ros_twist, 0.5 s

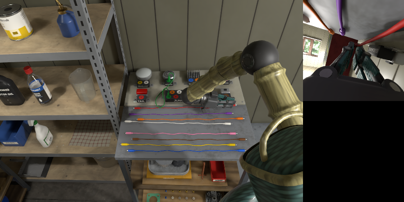R 720 -198 869, -14 -94 -32, 99 -15 0, 10. Base. Camera -71 274 1845, 68 -5 -73, -17 -98 -9

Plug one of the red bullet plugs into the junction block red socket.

twist: {linear: {x: 0.057, y: 0.118, z: 0.181}, angular: {x: 0.92, y: -0.17, z: -0.15}}
gripper: {position: 0.000}
cmd_vel: {linear: {x: 0.000, y: 0.000}, angular: {z: 0.000}}
